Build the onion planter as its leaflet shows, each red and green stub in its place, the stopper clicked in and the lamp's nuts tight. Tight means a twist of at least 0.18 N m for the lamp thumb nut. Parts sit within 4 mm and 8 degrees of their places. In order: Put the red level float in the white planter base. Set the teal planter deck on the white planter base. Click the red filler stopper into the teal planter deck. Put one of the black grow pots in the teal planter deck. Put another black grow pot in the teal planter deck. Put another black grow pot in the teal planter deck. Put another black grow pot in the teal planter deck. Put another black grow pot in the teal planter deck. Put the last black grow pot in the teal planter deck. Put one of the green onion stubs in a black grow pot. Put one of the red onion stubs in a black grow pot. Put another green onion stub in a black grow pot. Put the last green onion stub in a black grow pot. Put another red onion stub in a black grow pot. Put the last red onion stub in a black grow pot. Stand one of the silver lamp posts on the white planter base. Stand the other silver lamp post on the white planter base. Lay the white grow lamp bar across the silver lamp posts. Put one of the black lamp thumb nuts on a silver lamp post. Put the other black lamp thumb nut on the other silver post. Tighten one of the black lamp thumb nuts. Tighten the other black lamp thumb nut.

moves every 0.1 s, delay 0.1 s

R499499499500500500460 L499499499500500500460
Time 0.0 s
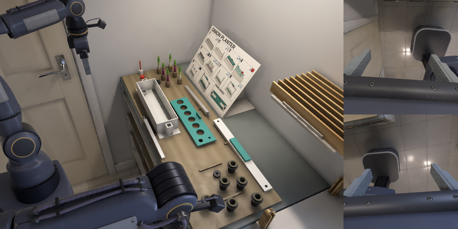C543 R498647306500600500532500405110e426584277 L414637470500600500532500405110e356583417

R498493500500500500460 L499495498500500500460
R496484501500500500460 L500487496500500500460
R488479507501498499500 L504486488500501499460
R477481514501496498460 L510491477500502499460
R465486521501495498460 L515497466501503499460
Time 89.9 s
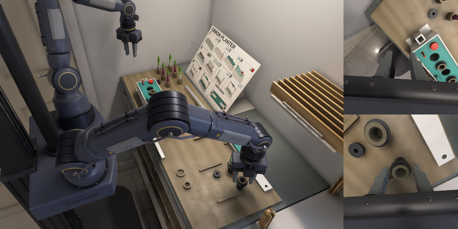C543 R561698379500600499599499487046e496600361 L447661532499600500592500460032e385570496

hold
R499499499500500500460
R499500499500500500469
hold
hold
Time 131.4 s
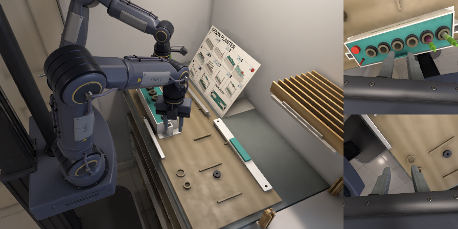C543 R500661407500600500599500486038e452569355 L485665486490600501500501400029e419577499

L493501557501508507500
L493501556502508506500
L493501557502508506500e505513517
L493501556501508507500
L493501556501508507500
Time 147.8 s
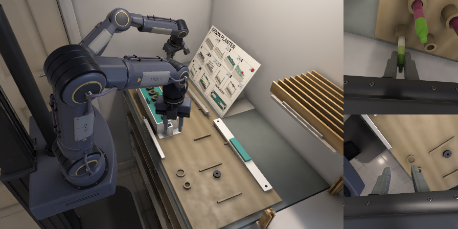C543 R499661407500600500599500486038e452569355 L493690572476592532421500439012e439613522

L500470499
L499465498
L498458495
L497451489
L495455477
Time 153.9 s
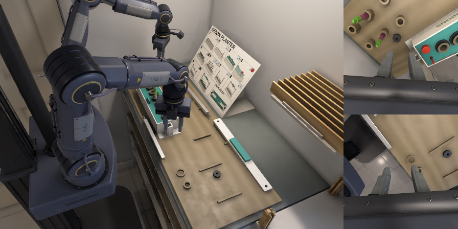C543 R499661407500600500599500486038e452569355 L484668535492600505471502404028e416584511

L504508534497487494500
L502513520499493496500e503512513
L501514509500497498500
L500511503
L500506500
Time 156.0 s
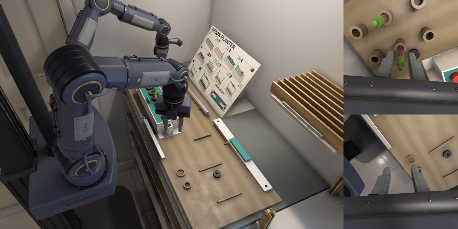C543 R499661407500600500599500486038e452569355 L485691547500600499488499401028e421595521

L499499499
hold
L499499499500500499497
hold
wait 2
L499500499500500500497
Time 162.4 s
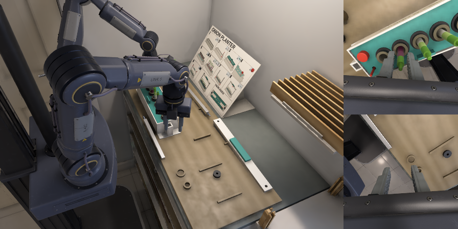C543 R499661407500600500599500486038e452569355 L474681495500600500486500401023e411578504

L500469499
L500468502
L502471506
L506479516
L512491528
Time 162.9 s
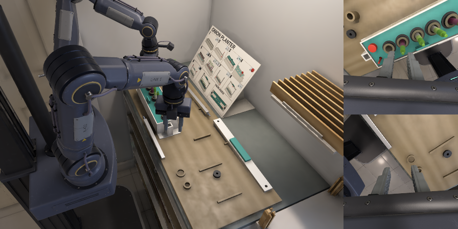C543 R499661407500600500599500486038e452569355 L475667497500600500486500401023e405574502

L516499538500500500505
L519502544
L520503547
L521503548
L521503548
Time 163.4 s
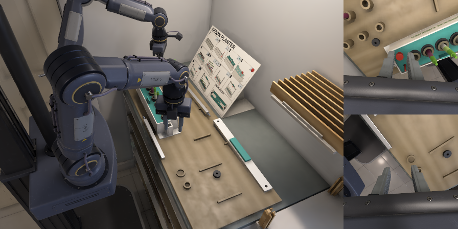C543 R499661407500600500599500486038e452569355 L485666518500600500486500401027e411579507

L520502547
L520502547501499500500
L521502547
L520504545
L517506540
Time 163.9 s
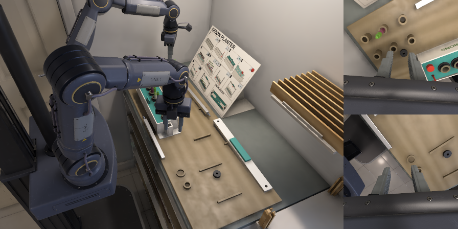C543 R499661407500600500599500486038e452569355 L497668544499600500487500401028e424591515

L512509528500499499500
L507512517
L503513507
L501510501
L500506499
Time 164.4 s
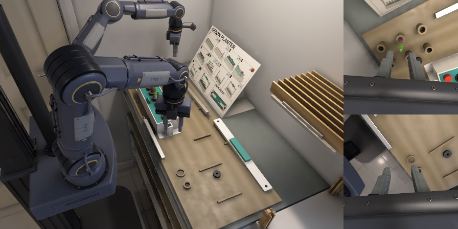C543 R499661407500600500599500486038e452569355 L502674555500600500487500401028e432602520

L499502499
hold
hold
hold
L499506499
L498514499
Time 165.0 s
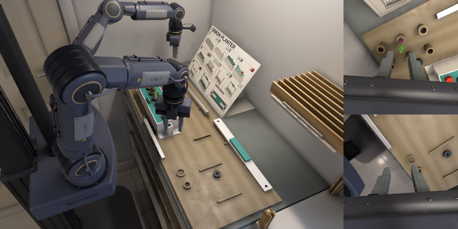C543 R499661407500600500599500486038e452569355 L502675555500600500488500401028e432603520

L498519499
L498521499
L499521499
L499519499
L499515499
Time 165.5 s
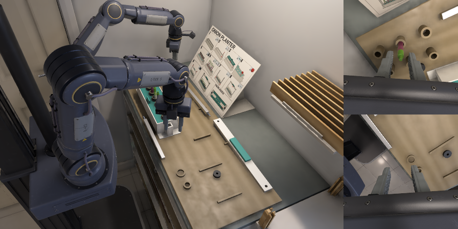C543 R499661407500600500599500486038e452569355 L501685554500600500487500401028e433605522

L499511499
L499507500
L499505499
Le499504503
L499500499
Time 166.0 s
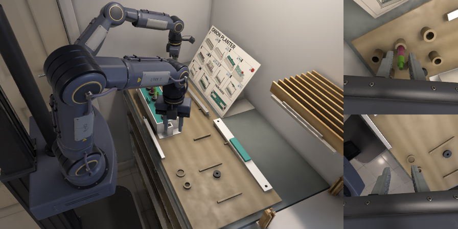C543 R499661407500600500599500486038e452569355 L501691554500600500487500401028e434607522

hold
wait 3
L500499499500500500497
hold
hold
hold
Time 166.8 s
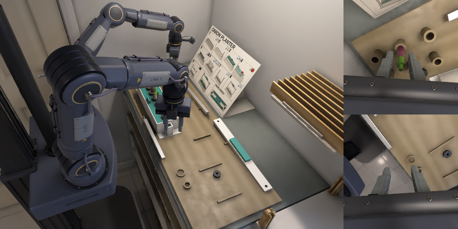C543 R499661407500600500599500486038e452569355 L502691554500600500488500401028e434608523

L499499499500500500497
hold
L499499499500500500497
hold
L499499500501500500497
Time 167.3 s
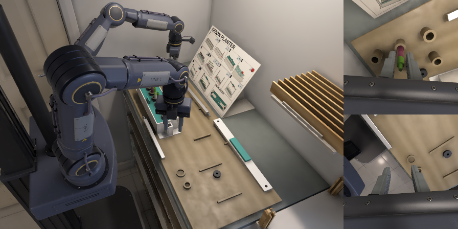C543 R499661407500600500599500486038e452569355 L502691554500600500488500401020e434608523

hold
L499499499500500500497
hold
L499499499500500500497
hold
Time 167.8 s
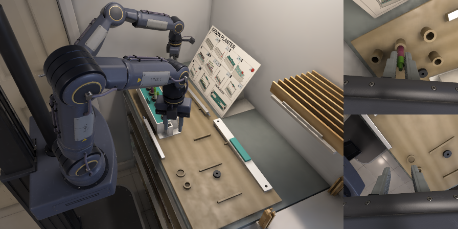C543 R499661407500600500599500486038e452569355 L501691554500600500488500401013e434608523

L499499499500500499497
hold
hold
hold
L500490499
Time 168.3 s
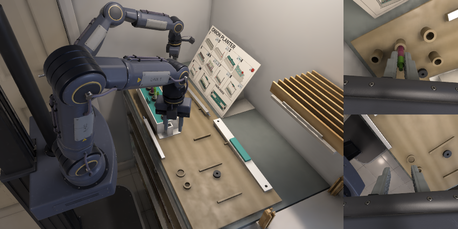C543 R499661407500600500599500486038e452569355 L501691554500600500488500401012e433608523

L499481499
L499472499
L498469498
L494468491
L489471482500501501500
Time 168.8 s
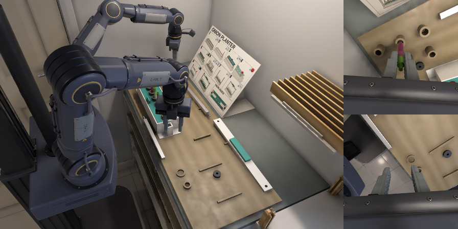C543 R499661407500600500599500486038e452569355 L501680554501600500488500401012e432604521

L482478471
L476486462
L472490457
L472490456500501500500
L472489455
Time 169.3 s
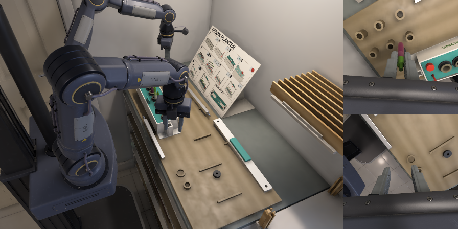C543 R499661407500600500599500486038e452569355 L490671537500600500487500401012e420589515

L472490455
L472490455
L472490456
L475491459500501500500
L478494466
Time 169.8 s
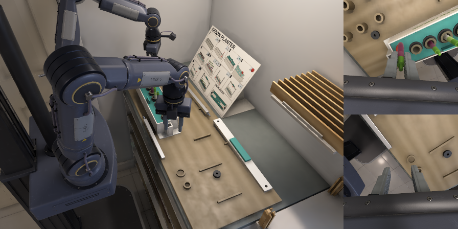C543 R499661407500600500599500486038e452569355 L476666514500600501486501401012e405577506

L484501476
L491508486499500500500
L496510494
L499508498
hold
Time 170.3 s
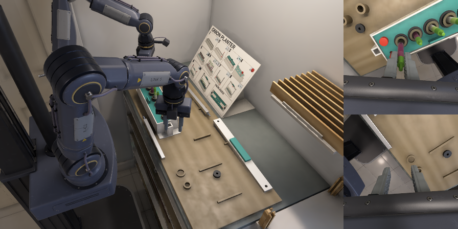C543 R500661407500600500599500486038e452569355 L470668505500600500485500401012e400574502

hold
hold
L498507500500500501500
L498516500
L499522499
L499521499
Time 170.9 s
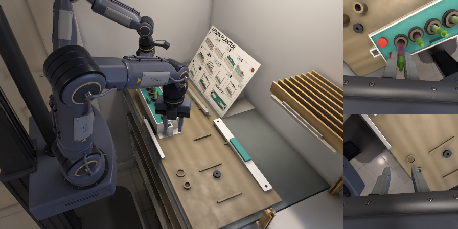C543 R499661407500600500599500486038e452569355 L470672505499600500485500401012e402575503

L499518499
L499514500500500500500
L499511500
L499508499
L499504499
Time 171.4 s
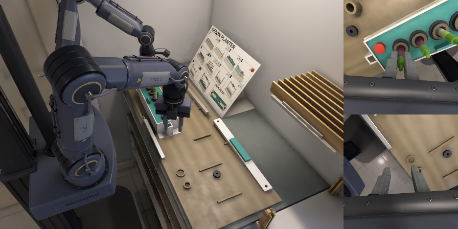C543 R499661407500600500599500486038e452569355 L470681505499600500485500401012e407577505

hold
hold
L499500500500500500511
hold
hold
hold
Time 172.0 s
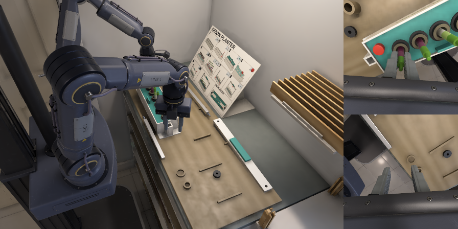C543 R499661407500600500599500486038e452569355 L470682505499600500485500401015e407577506

hold
hold
R498495499501500499540 L499493499
R497486499501500499540 L499483499
R492478496504499500540 L499473499
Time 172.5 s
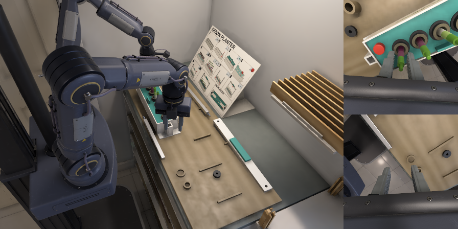C543 R499660407500600500599500486038e451569355 L470681505499600500485500401023e407577505

R484476492510497500540 L499467499
R477478489515496500540 L502465499501501501500
R473483487516495499540 L506470497501504502500
R473486487517495499536 L515483497503507504500
R472487487518495500500 L525499495505511507500e534511508
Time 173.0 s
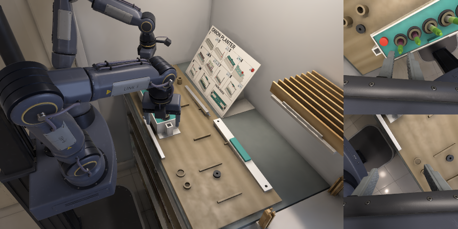C543 R489649403501598522600501492092e435569342 L472665505497600501481501402023e402574502

R473487487517495500500e459515470 L530510494507514509506
R472487487517495500500 L532514494507516509500
R471487487517495500500 L533515493507516509500
R471487486517495500500 L533515493507516509500
R476492489514496500500 L533515494507516509500
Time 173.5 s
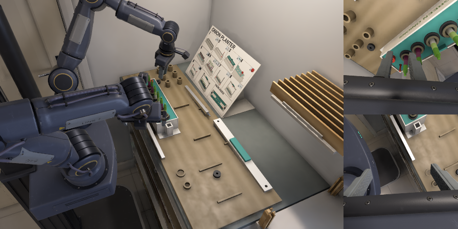C543 R475643396499586551600501501110e412578326 L488671502483597516456507411029e424582504

R483501492510497500500 L533515495507516509500
R490507496506498500500 L533515495508516508500
R495508498 L533515495508516508500
R497505499 L533514494507516508500
R499502500 L533514494507515509500
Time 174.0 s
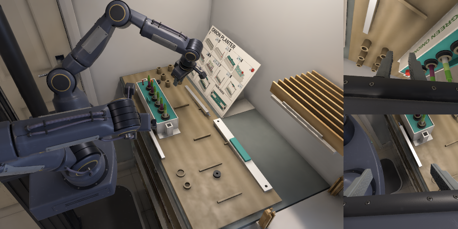C543 R469644393497578562600500505110e403586320 L506679498475591534431508428029e447596495

L534514495507516509500
L534514495507516508500
L533515495507515508500
L533517495507515508500
L526518496506513507500
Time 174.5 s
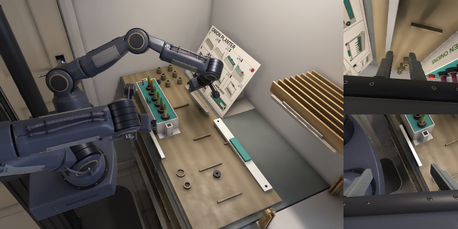C543 R469644393497579562600500505110e403585320 L524687495473581552413503451029e465615480

L517519498504509504500
L507516500502504501500
L502511501
L500507500
hold
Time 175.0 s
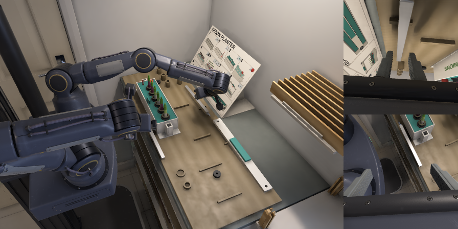C543 R469644393497579562600500505110e403585320 L531695494474577559408500460029e471630471

hold
hold
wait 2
R498500501 L498499501
L498499502
hold
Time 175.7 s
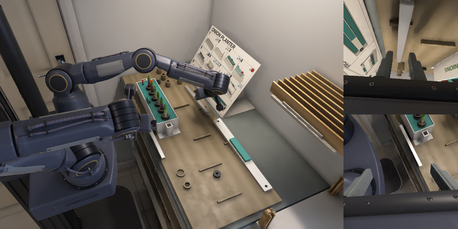C543 R469645393497579562600500505110e403585320 L531695494475577559408500460029e471631471

R498499501
hold
L498501500
L498508500
L499516500
L499518500
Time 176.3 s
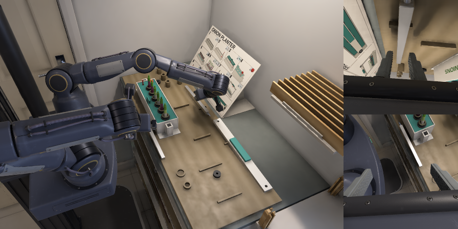C543 R469644393497578562600500505110e403585320 L531698494475577559408500460029e471631471

L499515500
L499510500500500500500
L499508500
hold
hold
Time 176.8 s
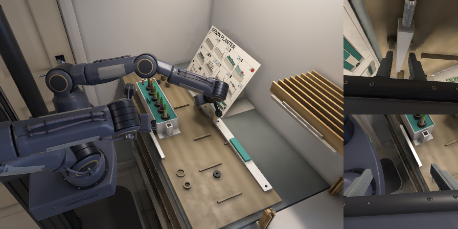C543 R469644393497579562600500505110e403585320 L531705494474577559408500460029e472636470

hold
L498499501500500500471
hold
hold
hold
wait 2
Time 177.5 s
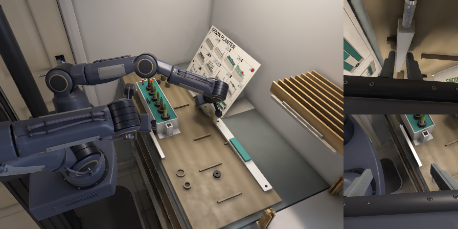C543 R469644393497578562600500505110e403585320 L531705494474576559408500460016e472636471

hold
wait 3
L495490501500498499500
L491479503500494497500
L484467507499489495500
L478463509498485494500e487463524
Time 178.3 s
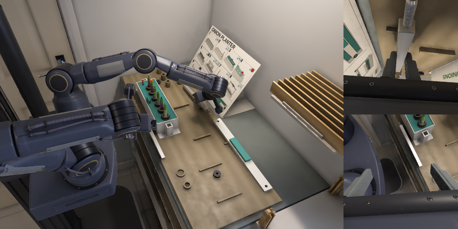C543 R469644393497578562600500505110e403585320 L529699495473577557411502455015e471632472

L475464511498483492500
L473466512499482492500
L472469512499483492500
L472469513498482492500
L471470514497482492500
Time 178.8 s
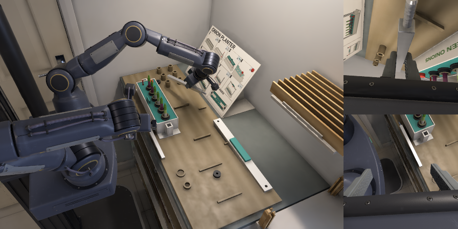C543 R469644394497578562600500505110e403585320 L516682501469583547429512431015e462611485

L470469516497482491500
L470470516498483491500
L469470517499483491500
L470472517500483491500
L472473517501483490500
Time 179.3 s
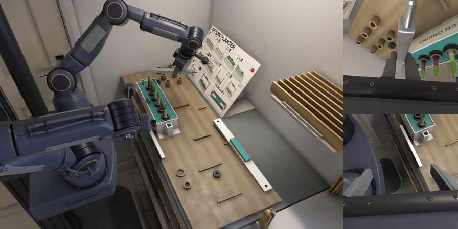C543 R469644394497578562600500505110e403585320 L501666509471590534457519412015e445594496

L474477516501483489500
L476480514500484489500
L478482512500484489500
L481484511500484490500
L483487509500484490500
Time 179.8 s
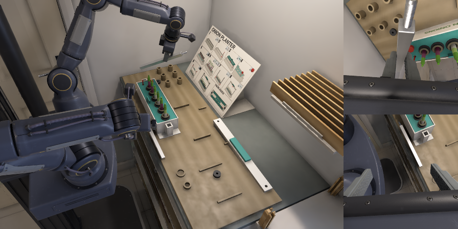C543 R469644394497579562600500505110e403585320 L489656517481594527489525404015e426582500

L484489508501483489500
L485490507502483489500
L486491507502484490500
L487492506503484490500
L487493506504484490500
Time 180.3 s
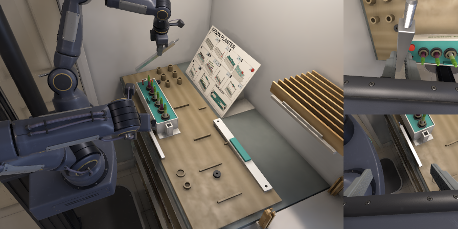C543 R469644394497579562600500505110e403585320 L482651521491597525522526406015e412576500

L488493505505484489500
L489494505504484490500
L490495504504484490500
L491495504505484490500
L491495504506484490500
